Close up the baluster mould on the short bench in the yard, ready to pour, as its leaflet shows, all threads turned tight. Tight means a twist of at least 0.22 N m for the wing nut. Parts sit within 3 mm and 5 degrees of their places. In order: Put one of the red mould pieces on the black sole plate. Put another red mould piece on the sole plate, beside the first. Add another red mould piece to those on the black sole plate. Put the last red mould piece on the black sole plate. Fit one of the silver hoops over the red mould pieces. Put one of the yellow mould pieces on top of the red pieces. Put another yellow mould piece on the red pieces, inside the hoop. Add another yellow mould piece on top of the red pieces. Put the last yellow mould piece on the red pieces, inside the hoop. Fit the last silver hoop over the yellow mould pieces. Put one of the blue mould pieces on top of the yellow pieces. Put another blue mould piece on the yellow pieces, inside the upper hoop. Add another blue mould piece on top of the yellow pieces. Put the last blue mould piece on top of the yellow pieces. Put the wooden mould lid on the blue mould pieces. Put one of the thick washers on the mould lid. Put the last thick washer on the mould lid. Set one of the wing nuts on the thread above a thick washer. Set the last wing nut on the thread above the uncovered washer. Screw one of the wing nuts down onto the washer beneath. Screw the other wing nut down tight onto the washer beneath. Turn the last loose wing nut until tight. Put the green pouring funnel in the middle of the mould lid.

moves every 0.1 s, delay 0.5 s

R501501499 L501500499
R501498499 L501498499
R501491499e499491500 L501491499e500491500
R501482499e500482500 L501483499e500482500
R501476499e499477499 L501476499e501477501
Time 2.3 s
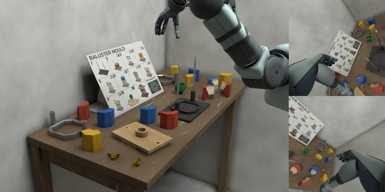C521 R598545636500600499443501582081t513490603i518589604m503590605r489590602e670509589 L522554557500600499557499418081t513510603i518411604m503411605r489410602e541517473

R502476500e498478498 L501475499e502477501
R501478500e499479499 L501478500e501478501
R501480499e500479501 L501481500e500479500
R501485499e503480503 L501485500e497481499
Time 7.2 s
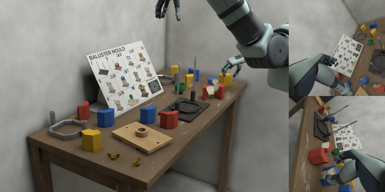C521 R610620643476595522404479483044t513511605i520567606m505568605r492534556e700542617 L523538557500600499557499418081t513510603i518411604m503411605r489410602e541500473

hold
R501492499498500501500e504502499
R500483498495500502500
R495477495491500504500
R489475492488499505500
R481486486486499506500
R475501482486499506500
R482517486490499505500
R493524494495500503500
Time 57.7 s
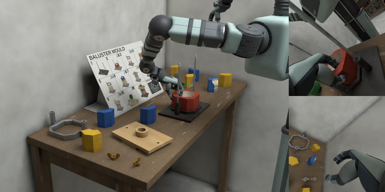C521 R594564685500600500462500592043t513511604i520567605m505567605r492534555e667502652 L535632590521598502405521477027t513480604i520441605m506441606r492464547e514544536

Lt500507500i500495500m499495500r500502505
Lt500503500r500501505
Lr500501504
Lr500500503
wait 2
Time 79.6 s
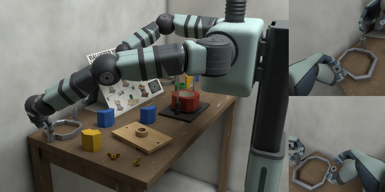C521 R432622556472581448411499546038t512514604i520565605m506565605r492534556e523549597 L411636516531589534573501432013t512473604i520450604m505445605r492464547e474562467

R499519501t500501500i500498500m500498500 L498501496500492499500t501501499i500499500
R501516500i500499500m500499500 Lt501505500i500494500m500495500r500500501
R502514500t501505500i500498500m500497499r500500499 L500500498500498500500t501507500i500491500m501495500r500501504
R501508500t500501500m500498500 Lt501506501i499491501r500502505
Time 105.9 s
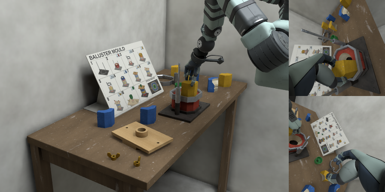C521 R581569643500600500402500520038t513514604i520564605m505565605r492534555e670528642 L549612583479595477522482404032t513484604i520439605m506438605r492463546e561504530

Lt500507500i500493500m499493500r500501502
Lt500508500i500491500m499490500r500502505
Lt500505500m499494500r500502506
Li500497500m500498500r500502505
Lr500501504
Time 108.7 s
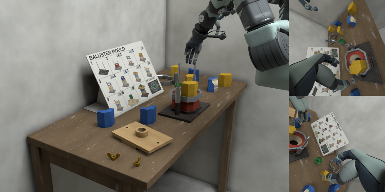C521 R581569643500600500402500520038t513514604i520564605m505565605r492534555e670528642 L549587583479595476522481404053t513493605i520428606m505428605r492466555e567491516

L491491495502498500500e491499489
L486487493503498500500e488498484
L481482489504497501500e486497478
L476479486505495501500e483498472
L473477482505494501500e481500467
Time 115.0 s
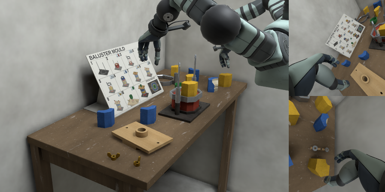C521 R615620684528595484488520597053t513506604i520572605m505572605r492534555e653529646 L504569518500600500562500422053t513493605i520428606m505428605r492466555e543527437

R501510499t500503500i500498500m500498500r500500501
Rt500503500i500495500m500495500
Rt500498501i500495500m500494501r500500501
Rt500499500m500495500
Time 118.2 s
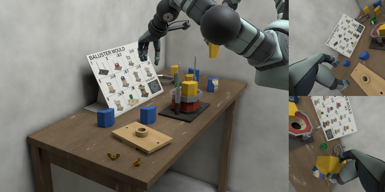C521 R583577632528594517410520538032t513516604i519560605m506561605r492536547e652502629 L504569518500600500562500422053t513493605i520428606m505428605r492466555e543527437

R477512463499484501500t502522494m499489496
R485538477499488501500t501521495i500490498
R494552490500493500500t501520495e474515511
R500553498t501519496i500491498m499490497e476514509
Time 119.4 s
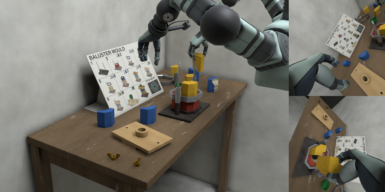C521 R560584597513594530405520477032t513516604i520560605m505561605r492536547e625500622 L504569518500600500562500422053t513493605i520428606m505428605r492466555e543527437

Rt501522494
hold
Rt501521495m499490497
hold
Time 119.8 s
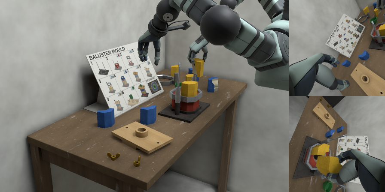C521 R560590597513594530405520477032t513516604i520560605m506561605r492536547e623502623 L504569517500600500562500422053t513493605i520428606m505428605r492466555e543527437

R501501500
R500507499499500500500t501519496i499491498
R498513499498500500500
R498519499i499492498m499491497
R499522500t501518496
R501524500500500501500
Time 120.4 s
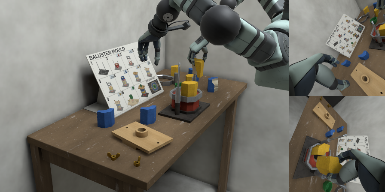C521 R560591597513594530405520477032t512516604i520560605m506561605r492536547e622502623 L504569517500600500562500422053t513493605i520428606m505428605r492466555e543527437

R501524499500500502500
R501519499t502520495i500491498m499490497
R501513500
R501507500
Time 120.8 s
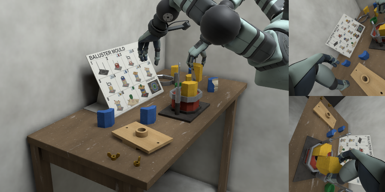C521 R559597596513595529405520477032t512516605i520560605m506561605r492536547e619505624 L504569518500600500562500422053t513493605i520428606m505428605r492466555e543527437

R501504500500500501500
R501502500
hold
hold
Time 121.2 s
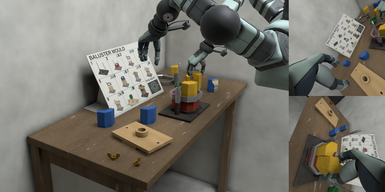C521 R559606596512595529404519477032t513516604i520560605m505561605r492536547e614510625 L504569517500600500562500422053t513493605i520428606m505428605r492466555e543527437

hold
hold
hold
hold
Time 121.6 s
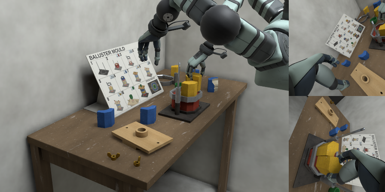C521 R559607596511595529404518477032t513516604i520560605m505561605r492536547e613511625 L504569517500600500562500422053t513493605i520428606m505428605r492466555e543527437

hold
R501505500
R500510500500499500500
R500511500501499499500
R500509499
R500506499500500498500t501521495
R501506499500500498500t500516497i499493499m500492498
Rt500505499i500498499m500497499
Rt500499500i501500500m500501500
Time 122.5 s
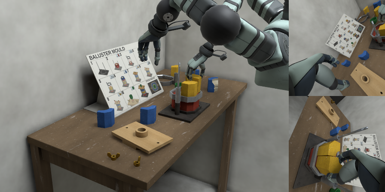C521 R559610597511595529405518477032t513516604i520560605m505561605r492536547e612512625 L504569517500600500562500422053t513493605i520428606m505428605r492466555e543527437

Ri500501500
R501500500t500499500
Ri500501500m500501500
Rt500497500i500503500m500503500
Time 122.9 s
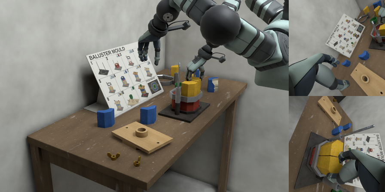C521 R558613596513595529405521477032t513516605i520560605m506561605r492536547e609514625 L504569517500600500562500422053t513493605i520428606m505428605r492466555e543527437

Rt500494500i500508500m499507500r500499502
Rt500492500i500511500m499510500r500499504
Rt500495500i500507500m500507500r500499504
Rm500503500r500499505
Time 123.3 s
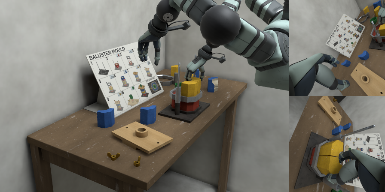C521 R558613596514595530405521477036t513514605i520562605m506563605r492536547e609514625 L504569517500600500562500422053t513493605i520428606m505428605r492466555e543527437

Rr500499504
Rr500499504
hold
hold
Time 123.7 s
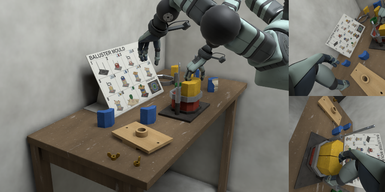C521 R558613596514595530405521477051t513508605i520571606m505571606r492535550e609514625 L504569517500600500562500422053t513493605i520428606m505428605r492466555e543527437

R501500500
hold
hold
hold
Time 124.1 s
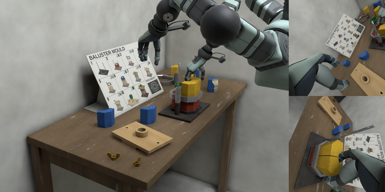C521 R558613596514595530405521477053t513506605i520572606m505572606r492534555e609514624 L504569517500600500562500422053t513493605i520428606m505428605r492466555e543527437

R502490500
R502479500
R501467500500503501500
R501459502500506502500e523479496
R502450510500509504500e533478499
R504447520499512506500
R505456536499515507500
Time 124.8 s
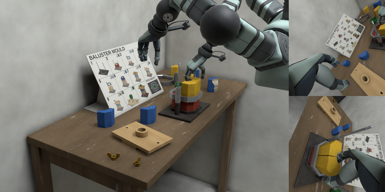C521 R558610597513595530405521476053t513506605i520572606m505572606r492534555e610513624 L504569518500600500562500422053t513493605i520428606m505428605r492466555e543527437

R506471551500517507500
R506492561501518508500
R506508564501518508500
R506518563501519508500e516524524
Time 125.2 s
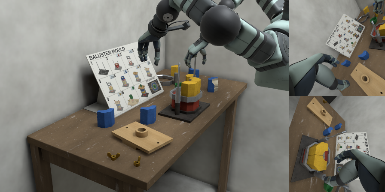C521 R558591599512595528402516486053t513506605i520572606m505572606r492534555e620504623 L504569517500600500562500422053t513493605i520428606m505428605r492466555e543527437

R507522562502519508500e512526522
R507525561504519508500e509525519
R507525560504518508500
R506527558504517508500
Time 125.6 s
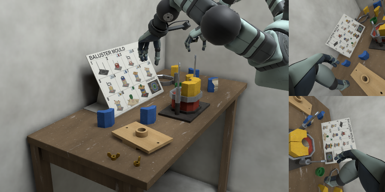C521 R560581621508597525401505511053t513506605i520572606m505572606r492534555e637503629 L504569517500600500562500422053t513493605i520428606m505428605r492466555e543527437

R506530557504517507500
R505535550504515506500
R503539541504512505500
R502539525503508504500
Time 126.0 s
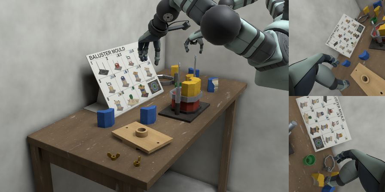C521 R562591648504596526408494538053t513506605i520572606m505572606r492534555e642513638 L504569518500600500562500422053t513493605i520428606m505428605r492466555e543527437

R501536511502505502500
R501527502
R500518499
R500510499
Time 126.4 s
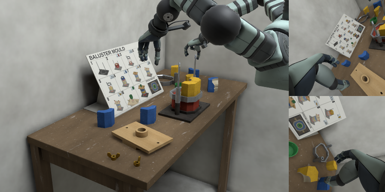C521 R565604671502595530420483558053t513506605i520572606m505572606r492534555e642523643 L504569518500600500562500422053t513493605i520428606m505428605r492466555e543527437

R501505499e501506502
R501503499e502504502
hold
R500501500
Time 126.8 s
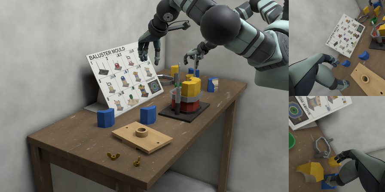C521 R565618676502595532425480563053t513506605i520572606m505572606r492534555e637531646 L504569518500600500562500422053t513493605i520428606m505428605r492466555e543527437

hold
hold
R501500499
R501502499
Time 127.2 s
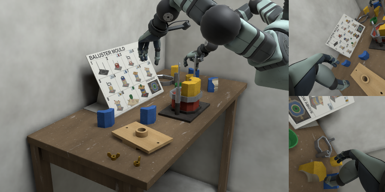C521 R565620676502595533425480563053t513506605i520572606m505572606r492534555e636533646 L504569518500600500562500422053t513493605i520428606m505428605r492466555e543527437

R500509500
R500518501499499501500
R500524501
R500525501t500502500i500499500m500498500
R500522499t500501500i500500499m500499500
R501517499t500508500i500496500m500496499r500500499
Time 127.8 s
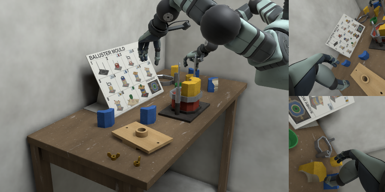C521 R565620676502595533425480563053t513506605i520572606m505572606r492534555e636533646 L504569518500600500562500422053t513493605i520428606m505428605r492466555e543527437

R501510499t500501500i500499500m500498500r500500501
Rt500503500i500496500m500496500r500500501
Rt500504500i500494500m500493500
Rt500508500i500491500m500490500
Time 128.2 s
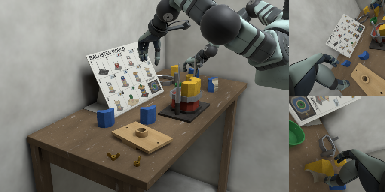C521 R564629677501595532424480562053t513507605i520572606m505572606r492534555e633538647 L504569518500600500562500422053t513493605i520428606m505428605r492466555e543527437

Rt500509500i500495500m500495500r500500499
Rt500504500i500495500m500501500
Rt500506499m500496499
Rt501519495i499490498m500488496r500500498
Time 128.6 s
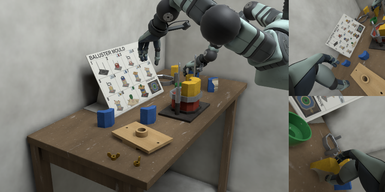C521 R565634677501595532424480562046t513510605i520569605m505569605r492534556e631540647 L504569518500600500562500422053t513493605i520428606m505428605r492466555e543527437

Rt503531488i498484495m500481493r500500497
R501499500t503534487i498482495m500481493
R500493500t503534487i498482495m499481493r500500498
R500486499t503533487r500500498
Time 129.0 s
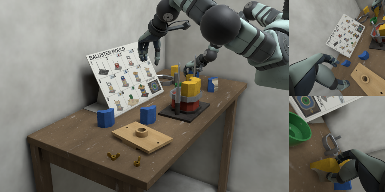C521 R564634677501595532424480562034t513516605i520562605m505563606r492534555e631540647 L504569518500600500562500422053t513493605i520428606m505428605r492466555e543527437

R500476498500499500500t503531489i499485496m499483494r500500498
R500468495500497500500t502527491i499487497m500486496r500500498
R497462486500494500500t501523493i500489497m500488496r500500498e516481498
R493461474500492500500t501518495i499491498m500490497r500500498e514480496
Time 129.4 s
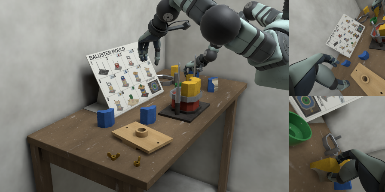C521 R565634677501595532424480562030t513518604i519560605m506561605r492534553e631540647 L504569518500600500562500422053t513493605i520428606m505428605r492466555e543527437

R489462462500489500500t500515497i499493499m500492498r500501498e508479494
R487464454500486500500t500513497i499495499m500493498
R485467450500484499500t500514497i500494499m499492498
R484470448501484499500t501516496i500493498m499491497r500501499
